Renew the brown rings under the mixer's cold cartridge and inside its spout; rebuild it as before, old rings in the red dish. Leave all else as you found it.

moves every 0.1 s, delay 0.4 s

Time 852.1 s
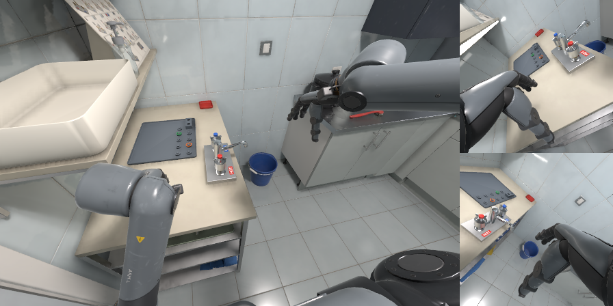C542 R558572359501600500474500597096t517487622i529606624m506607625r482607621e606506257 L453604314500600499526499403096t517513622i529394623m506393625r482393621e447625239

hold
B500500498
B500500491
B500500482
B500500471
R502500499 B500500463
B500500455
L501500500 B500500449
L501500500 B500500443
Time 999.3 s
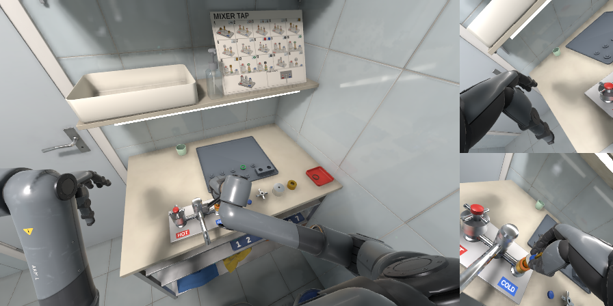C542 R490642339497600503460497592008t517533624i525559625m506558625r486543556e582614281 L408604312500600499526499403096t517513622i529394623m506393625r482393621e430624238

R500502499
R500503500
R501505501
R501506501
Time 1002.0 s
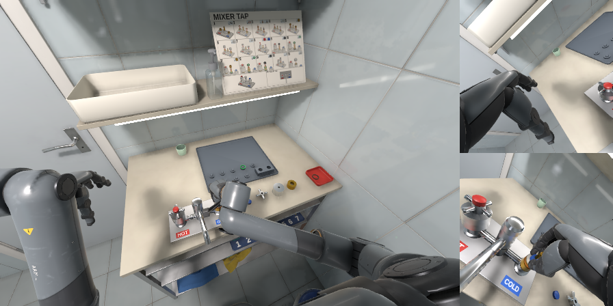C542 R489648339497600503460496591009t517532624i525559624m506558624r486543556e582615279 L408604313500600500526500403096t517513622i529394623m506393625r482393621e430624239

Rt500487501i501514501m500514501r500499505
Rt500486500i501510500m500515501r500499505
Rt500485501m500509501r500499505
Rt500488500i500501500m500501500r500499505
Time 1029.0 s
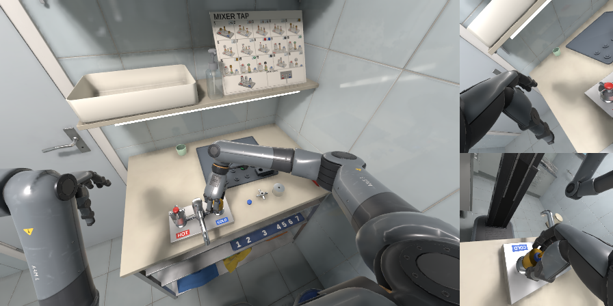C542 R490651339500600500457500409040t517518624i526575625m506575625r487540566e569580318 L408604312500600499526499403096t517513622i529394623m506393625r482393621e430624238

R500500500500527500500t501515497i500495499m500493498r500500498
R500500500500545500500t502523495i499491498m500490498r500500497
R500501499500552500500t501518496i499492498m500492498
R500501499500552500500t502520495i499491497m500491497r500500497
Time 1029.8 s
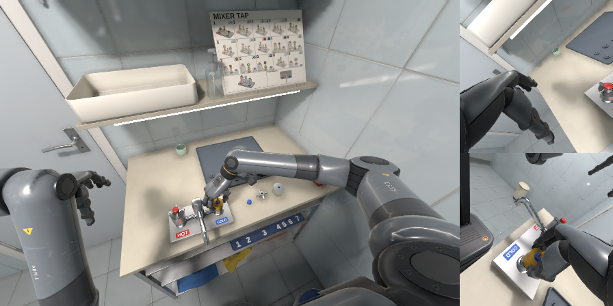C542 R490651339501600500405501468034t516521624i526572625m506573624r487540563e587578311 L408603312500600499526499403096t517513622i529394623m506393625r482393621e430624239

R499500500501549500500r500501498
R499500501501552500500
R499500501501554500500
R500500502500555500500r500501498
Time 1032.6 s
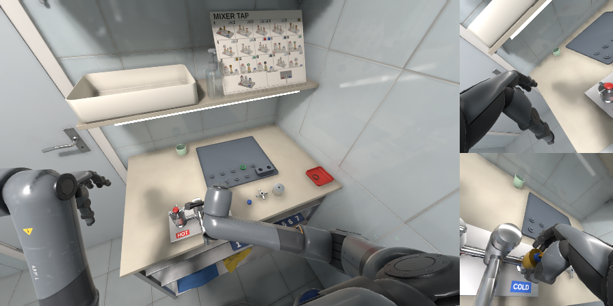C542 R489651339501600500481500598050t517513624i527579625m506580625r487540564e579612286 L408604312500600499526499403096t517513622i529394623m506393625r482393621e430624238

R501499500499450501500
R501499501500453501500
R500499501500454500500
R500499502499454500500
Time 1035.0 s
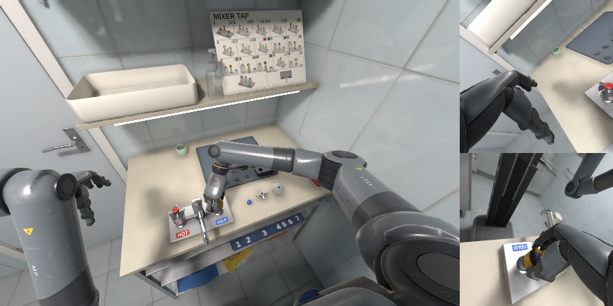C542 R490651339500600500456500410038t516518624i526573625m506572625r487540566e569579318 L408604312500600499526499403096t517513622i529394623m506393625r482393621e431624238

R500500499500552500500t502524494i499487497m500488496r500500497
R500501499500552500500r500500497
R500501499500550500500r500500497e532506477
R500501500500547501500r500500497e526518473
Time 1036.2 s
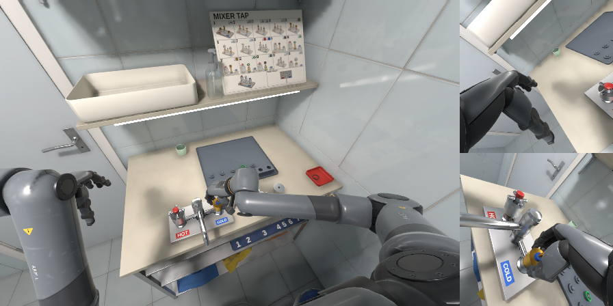C542 R489651338500600499427500569034t515521623i526572625m506572624r487541557e592598293 L408604312500600499526499403096t517513622i529394623m506393625r482393621e430624238

R500500501500556499500e442525490
R500500501500555499500
R500499501500548498500
R500499500500528498500
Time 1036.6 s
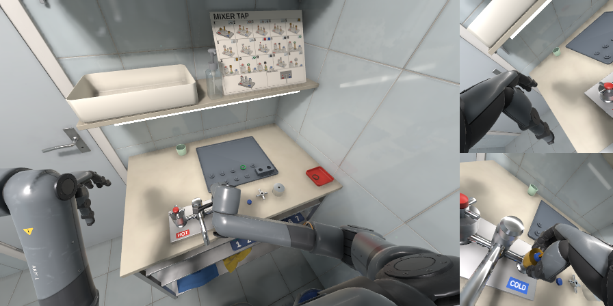C542 R489651339499600499501501600034t516520624i526571625m506571624r487542557e574616284 L408604312500600499526499403096t517513622i529394623m506393625r482393621e430624238

hold
hold
hold
hold
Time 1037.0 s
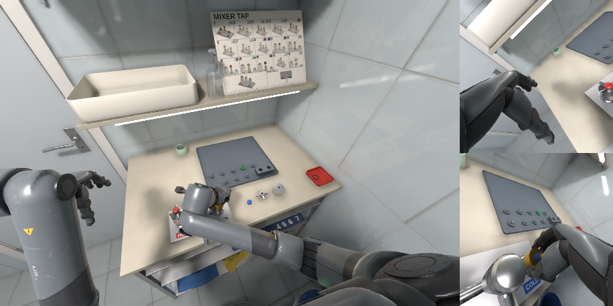C542 R490651339500600501562500579034t516520623i526571625m506571624r487542557e554621281 L408604312500600499526499403096t517513622i529394623m506393625r482393621e431624238

hold
hold
Rt502515497i499493498m500494498
Rt500503500i500499500m500499500
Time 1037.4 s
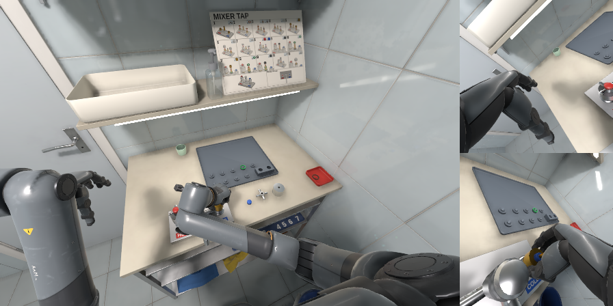C542 R489651339500600500562500578034t516520623i526571625m506571624r487542557e553621281 L408604312500600499526499403096t517513622i529394623m506393625r482393621e431624238

R500499500500499500500t500499500i500501500m500501500
R500499500500498500500t500499500i500501500m500501500
R500500500500496500500t500499500i500502500m500502500
R500500500500490500500t500498500i500502500m500502500
R500500500500473500500t500494500i501506500m500507500r500499503e532494507
R501500499500455500500t501495500r500499505
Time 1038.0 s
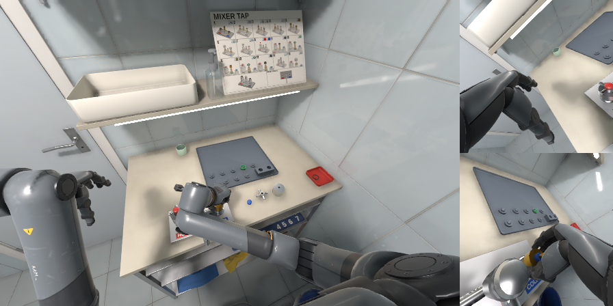C542 R489651339500600500561500579039t516518624i526573625m506573625r487542557e553621281 L408604312500600499526499403096t517513622i529394623m506393625r482393621e431624238

R501500499500447500500t501498500r500498506
R501500498500445500500i500502500r500499506e557474511
R500500498500444500500r500500505
R500500499500444501500
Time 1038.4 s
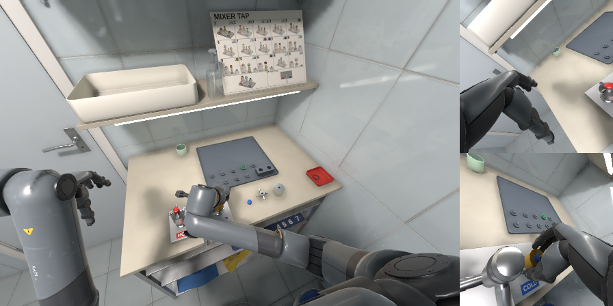C542 R490651339500600500526500597049t516513624i526578625m506579625r487541559e566618283 L408604312500600499526499403096t517513622i529394623m506393625r482393621e431624238

R500499500499445501500
R501499500499446501500e525450530
R501499500500449501500
R501500501500452501500
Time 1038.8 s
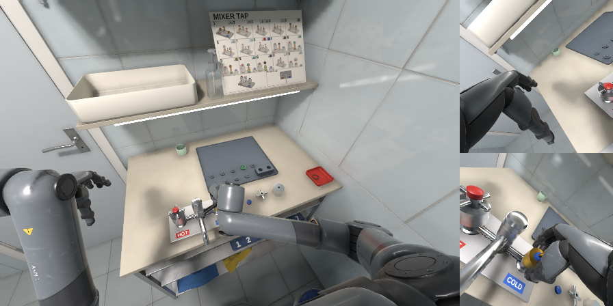C542 R489652338501600500446500584050t517513624i527580625m506580625r487540566e588605289 L408604312500600499526499403096t517513622i529394623m506393625r482393621e430624238

R501499501499454500500
R501499501499456500500
R500499501499455500500
R499498500499451501500
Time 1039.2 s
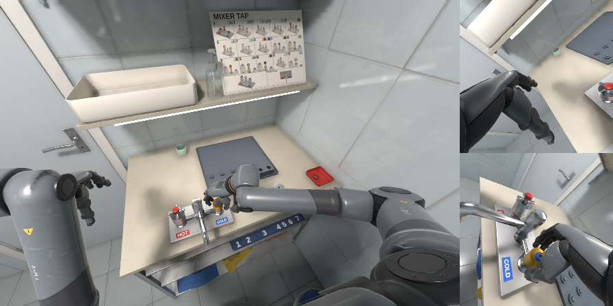C542 R489652338501600501403501522050t517513624i527580625m506580625r487541566e594585302 L408604312500600499526499403096t517513622i529394623m506393625r482393621e430624238

R499497500499447501500
R498498498499444500500
R498498500500449500500
R499499500499469500500
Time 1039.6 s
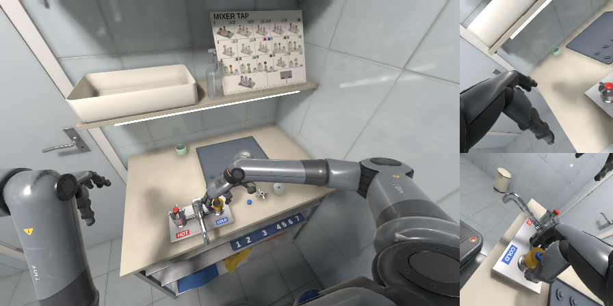C542 R490652339501600501410501455050t517513624i527580625m506579625r487541566e585578312 L408604312500600499526499403096t517513622i529394623m506393625r482393621e430624238

hold
hold
R501499500
hold
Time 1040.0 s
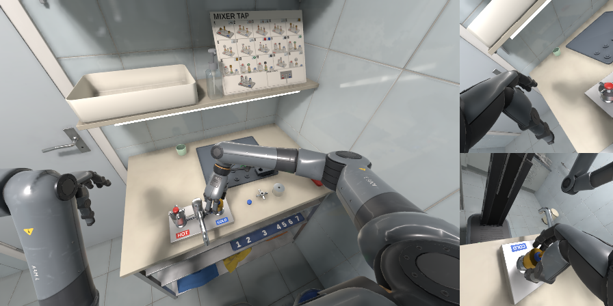C542 R490651339499600500458500409050t517513624i527580625m506580625r487541566e569579318 L409604312500600499526499403096t517513622i529394623m506393625r482393621e431624238

hold
hold
hold
R500500500
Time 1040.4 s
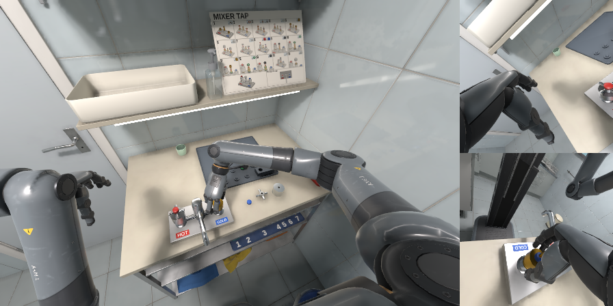C542 R490651339500600499459499409050t517513624i527580625m506580625r487541566e568579319 L408604312500600499526499403096t517513622i529394623m506393625r482393621e430624238

hold
hold
Rt500501500i500499500m500499500
Rt500505500i500495500m500495500
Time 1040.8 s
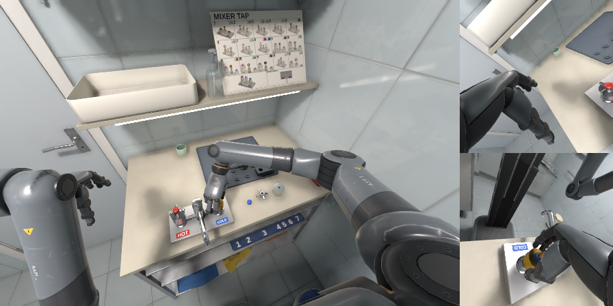C542 R490651339500600499459499409050t517513624i527580625m506580625r487541566e568579319 L408604312500600499526499403096t517513622i529394623m506393625r482393621e430624238

R500499500501501500500
Rt500505500i500495500m500495500
R501500500500501500500t500504500i500495500m500495500
R500500500500502500500t500504500i500495500m500495500
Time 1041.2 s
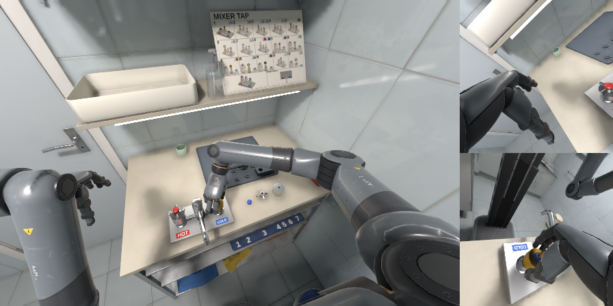C542 R490651339500600500459499409047t517515624i526578625m506579625r487541566e568579319 L408604312500600499526499403096t517513622i529394623m506393625r482393621e431624238

R500500500500503500500t500499500i500495500m500499500
R500500500500504500500t500505499i500498499m500498499
R500500500500509500500t501514497i500494499m500494498r500500498
R500501500500527500500t502522495i499491498m500490497r500500497
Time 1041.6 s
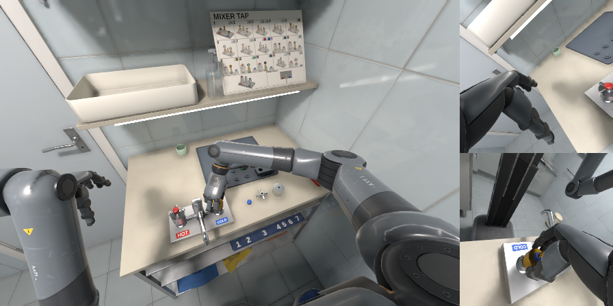C542 R490651339500600500457500410038t517519624i526572625m506573625r487541566e569579318 L408604312500600499526499403096t517513622i529394623m506393625r482393621e431624238

R500500499500545500500t502516497i499493499m500492498e539498486
R500500499500552500500t502518496i499491498m500491497r500500497
R500501499500553500500t502521495i499489498m500489497r500500497
R500501499500550500500t503523494i499487497m500488496e532505478
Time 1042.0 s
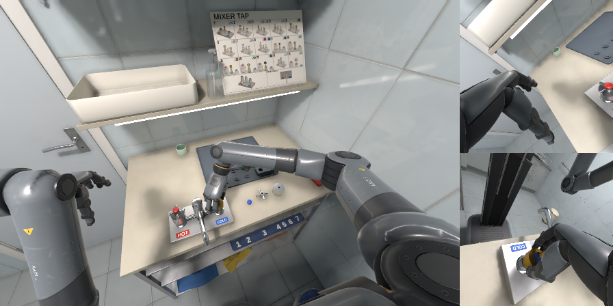C542 R490651339500600500439501421035t517520623i526572625m506572624r487541565e574579316 L408604312500600499526499403096t517513622i529394623m506393625r482393621e431624238

R500501499500547501500r500500497e525517474
R499501500500546501500i499488497
R499500500500547500500r500501497
R499500500501549500500e499545468
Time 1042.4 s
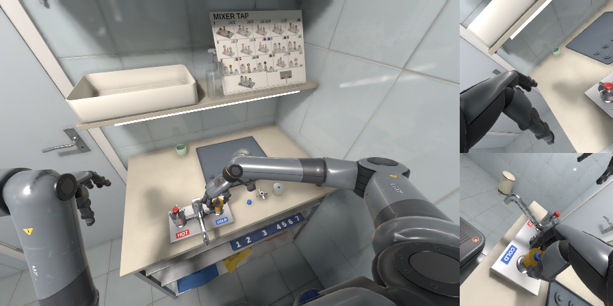C542 R490651339501600500401501485034t516521623i526571625m506572624r487541561e590579309 L408604312500600499526499403096t517513622i529394623m506393625r482393621e430624238

R499500500501552500500
R499500501501554500500m500489497r500501499
R499500501501555500500
R499500501501556500500
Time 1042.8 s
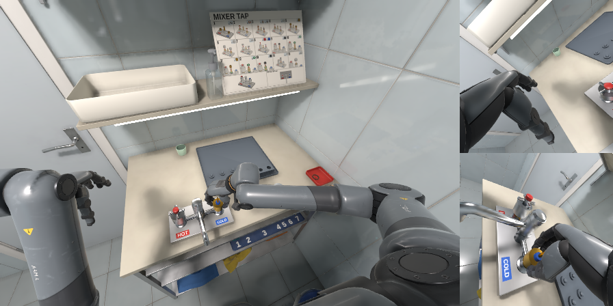C542 R489651338501600499415501553034t516521623i526571624m506572624r487541558e594593296 L408604312500600499526499403096t517513622i529394623m506393625r482393621e430624238

R499500502500556500500e448531487
R500500502500556499500
R500500501500555499500
R499499501500548499500e446511493
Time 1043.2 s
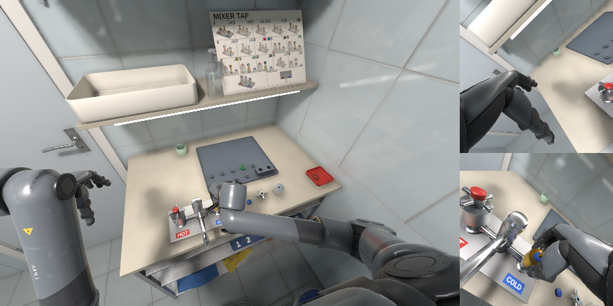C542 R489651339499600500481500598034t516521623i526571624m506571624r486542557e579612286 L408603312500600499526499403096t517513622i529394623m506393625r482393621e430624239

R499499500500528499500
Rt505524494
hold
hold
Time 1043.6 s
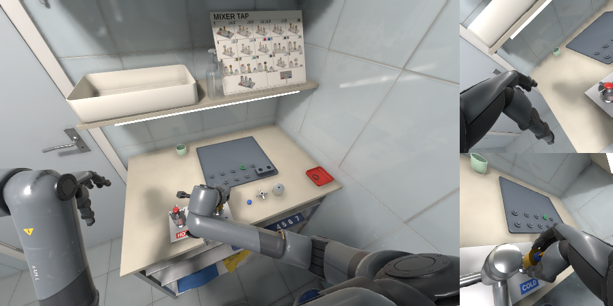C542 R490651339499600500556500583034t515520623i526570624m506571624r486542557e556621282 L408604312500600499526499403096t517513622i529394623m506393625r482393621e431624238

Rt503516497i499493499m500493498
Rt500504500i500498500m500498500
R499499501500499500500t499499500i500501500m500501500
R499500501500497500500t500499500i500501500m500501500
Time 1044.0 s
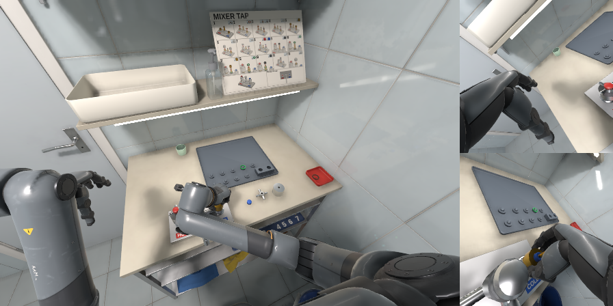C542 R489651339500600500562500578034t516520623i526571624m506571624r486542557e553621281 L408604312500600499526499403096t517513622i529394623m506393625r482393621e430624238

R499500500500495500500t500499500i500502500m500502500
R500500499500491500500t500498500i500503500m500502500
R500500500500473500500t501494500i501507500m500507500r500499502
R501500500500455500500t501495500r500499505e550488509
R501500498500447500500t501497500m500504500r500498506
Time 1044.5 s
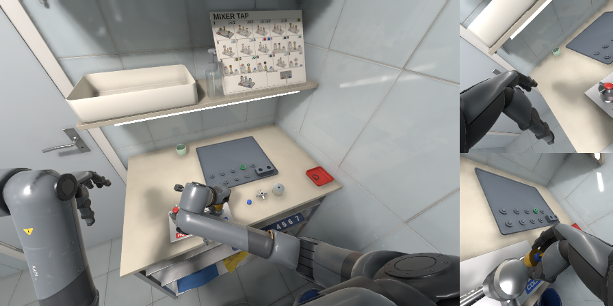C542 R489651339500600500559500581039t515518624i526572625m506574625r486542557e554621282 L408604312500600499526499403096t517513622i529394623m506393625r482393621e430624238

R501500498500445500500t501500500i500502500r500499506e557474512
R501500499500444500500r500499505
R500500499500444500500
R500500499500445501500e536456522
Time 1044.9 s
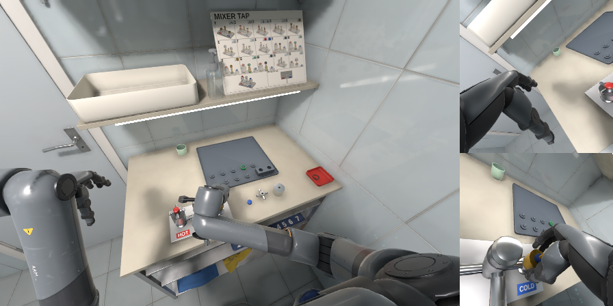C542 R489651339500600500506500600050t516513624i526579625m506580625r487541561e572616284 L408604312500600499526499403096t517513622i529394623m506393625r482393621e431624238

R500500499499446501500
R501499500499449500500
R502499501500452501500
R501499501499454501500
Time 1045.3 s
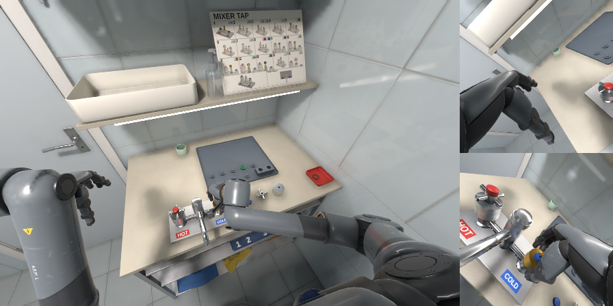C542 R489651338501600500430500571050t517513624i527580625m506580625r487540566e591600292 L408604312500600499526499403096t517513622i529394623m506393625r482393621e430624238

R501499501499456500500
R500499501500455500500
R499499500499450500500
R499498500499446500500
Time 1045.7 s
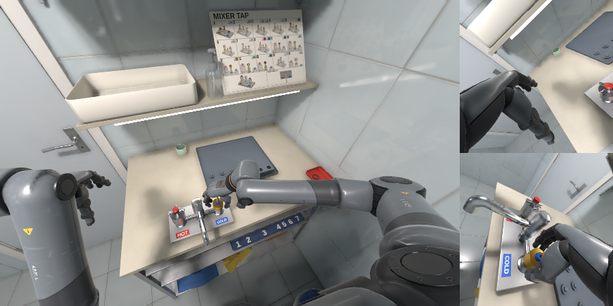C542 R490652338501600500400501506050t517513624i527580625m506580625r487540566e593581306 L408603312500600499526499403096t517513622i529394623m506393625r482393621e430624238

R498498498499444501500
R499498499499450500500
R499498499499470499500
R500499500500489499500
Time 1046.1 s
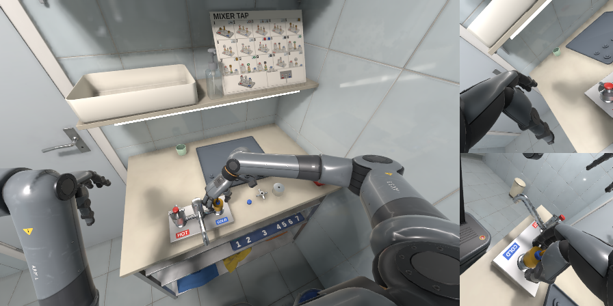C542 R490652339500600501422501438050t517513624i527580625m506580625r487540566e580578314 L408603312500600499526499403096t517513622i529394623m506393625r482393621e430624238

hold
R501499500500500500500
hold
R499500500t500501500i500499500m500499500
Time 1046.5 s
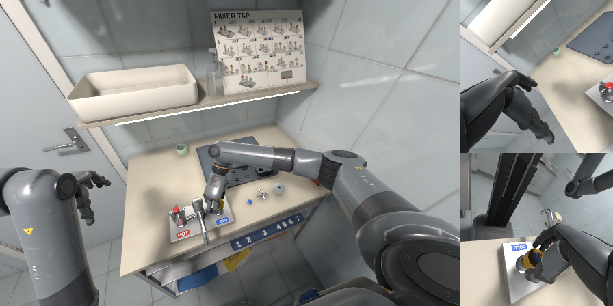C542 R490651339500600500459500409050t517513624i527580625m506580625r487540566e569579319 L409604312500600499526499403096t517513622i529394623m506393625r482393621e431624238

Rt500505500i500495500m500494500
hold
Rt500505500i500495500m500494500
Rt500504500i500495500m500494500
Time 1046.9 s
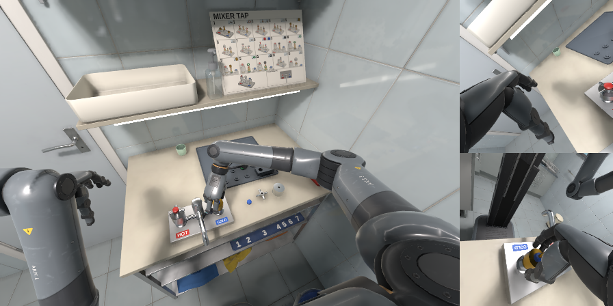C542 R490651339500600500459500409050t517513624i527580625m506580625r487540566e568579319 L408604312500600499526499403096t517513622i529394623m506393625r482393621e430624238

Rt500499500i500495500m500494500
Ri500495500m500499500
Rt501511498i500496499m500495498
Rt503529493i499489497m500488495r500501498
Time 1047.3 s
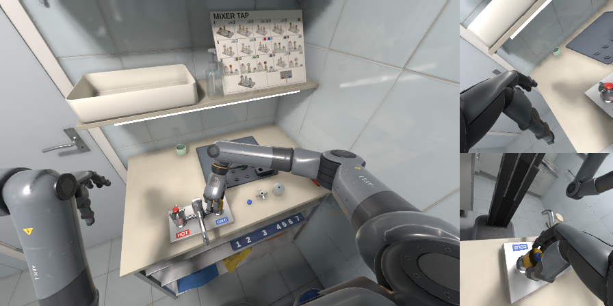C542 R490651339500600500459500409039t516518624i526574625m506573625r487540566e568579319 L408603312500600499526499403096t517513622i529394623m506393625r482393621e430624238

Rt505543484i499481494m500480491r500500497
Rt505544483i498479494m500479491r500500497
R500499499500514500500t505544482i498477493m500477491r500500497
R500500499500534500500r500500497
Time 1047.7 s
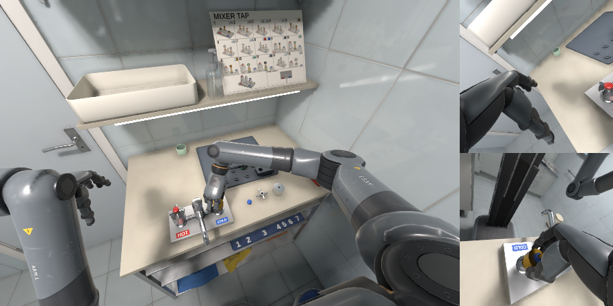C542 R490651339500600500459500409035t517519623i526571625m506571625r487540566e568579319 L408603312500600499526499403096t517513622i529394623m506393625r482393621e430624239

R499500499500547500500r500500497e540497486
R500500499500551500500r500500497
R500501500500550500500
R499501500500547500500r500501498e531505479
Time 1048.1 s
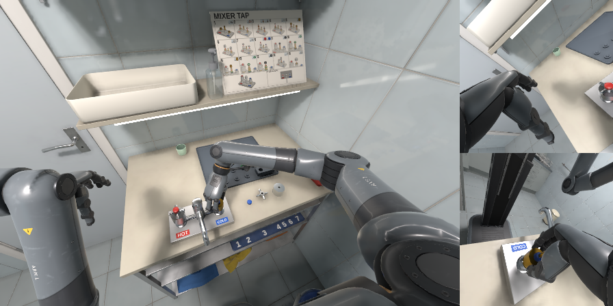C542 R490651339500600500438500421034t516521623i526571624m506571625r487540562e574579316 L408604312500600499526499403096t517513622i529394623m506393625r482393621e431624238

R499501500500545500500e524517475
R499500501500545501500
R499500501500546501500t508544482i498479493r500501499
R499500501500548500500
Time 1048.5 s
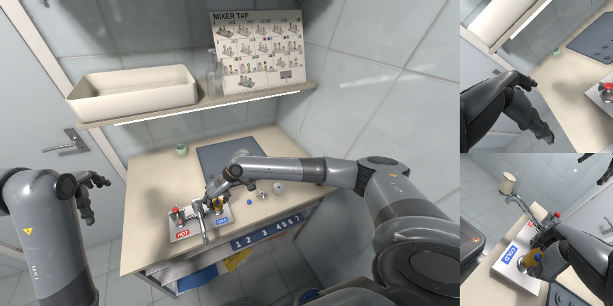C542 R490651339501600500401501484033t515521623i526570624m506571625r487541559e590579309 L408603312500600499526499403096t517513622i529394623m506393625r482393621e430624239

R499500501500551500500t508540485i498481494m500478491r500501499
R500500502501552500500t509543482i498479493m500476490r500501499
R500500502501551499500
R501500502500544499500t511544482
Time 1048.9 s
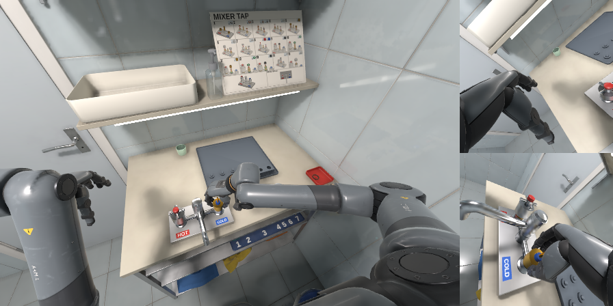C542 R489651338500600499413501550033t514521623i526570624m506571625r487542557e594592297 L408604312500600499526499403096t517513622i529394623m506393625r482393621e430624238

R502499502500536500500t513544482
R503500502500533499500
R504500502500530499500t517544482m500474489
R504499501500520499500 L502499500
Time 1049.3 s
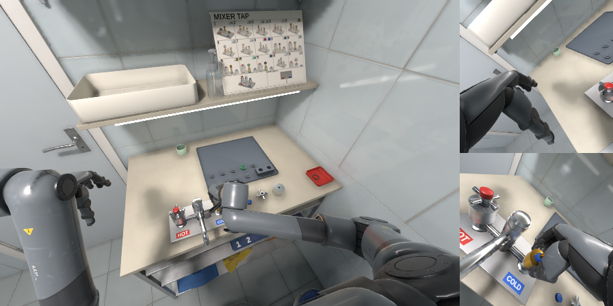C542 R489652338500600500467500594032t510521623i525568624m506572625r486543556e584610287 L409604312500600499526499403096t517513622i529394623m506393625r482393621e431624238

hold
Rt520544482
hold
Rt516534490i499486496m500480493
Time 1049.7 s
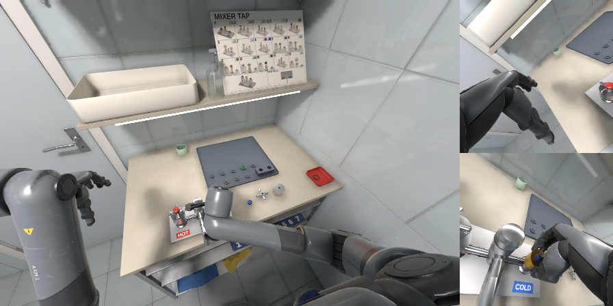C542 R489651338499600500504500600032t507522622i525567624m506573625r486543556e573616284 L409604312500600499526499403096t517513622i529394623m506393625r482393621e431624238

Rt506512498i500495499m500493498
Rt499500500i500501500m500501500
Rt500499500i500501500m500501500
R503500500t500499500i500501500m500502500
